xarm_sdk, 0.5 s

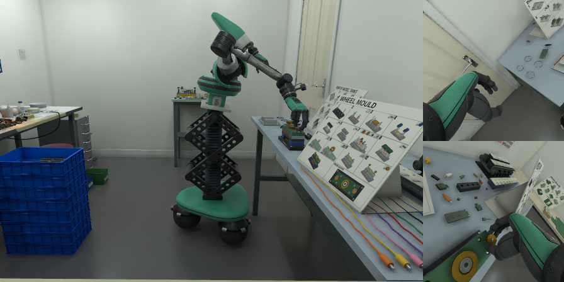R 336 -615 902, 0 1 -100, 42 -91 -1, 18, tips 17 29 124, 25 61 125, 7 62 125, -10 43 56, -22 42 50. L 335 347 1124, 1 0 -100, -96 26 -1, 36, tips 15 -21 124, 24 -72 125, 6 -73 126, -10 -40 66, -21 -39 60. Base. Camera -78 -1841 1164, 2 97 -26, 100 -1 2
right.set_servo_cartesian([335.8, -614.8, 901.8, -179.7, -0.4, 24.7])
right.set_gripper_position(157)
right.move_thumb(16.9, 28.9, 124.0)
right.move_index(24.7, 60.8, 124.7)
right.move_middle(6.7, 62.4, 124.7)
right.move_ring(-9.8, 43.4, 55.6)
right.move_little(-22.1, 41.9, 50.4)
left.set_servo_cartesian([335.3, 347.1, 1124.2, -179.2, 0.3, -105.3])
left.set_gripper_position(322)
left.move_thumb(15.4, -21.0, 124.0)
left.move_index(23.8, -72.1, 125.4)
left.move_middle(6.0, -72.7, 125.5)
left.move_ring(-10.2, -40.3, 66.1)
left.move_little(-21.1, -38.7, 59.9)
base.move(0.0, 0.0, 0.0)

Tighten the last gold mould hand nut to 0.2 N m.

right.set_servo_cartesian([335.8, -614.8, 902.5, -179.6, -0.4, 14.5])
right.set_gripper_position(26)
right.move_thumb(24.7, 63.4, 108.6)
right.move_index(20.6, 43.8, 118.2)
right.move_middle(5.7, 47.6, 117.9)
right.move_ring(-10.0, 42.7, 55.8)
right.move_little(-21.4, 41.0, 51.1)
left.set_servo_cartesian([335.3, 347.4, 1124.1, -179.2, 0.3, -105.3])
left.set_gripper_position(317)
left.move_thumb(15.3, -21.2, 124.0)
left.move_index(23.7, -72.3, 125.3)
left.move_middle(5.6, -72.0, 125.3)
left.move_ring(-10.3, -40.4, 65.3)
left.move_little(-20.7, -38.8, 60.0)
base.move(-0.1, -0.1, 0.0)
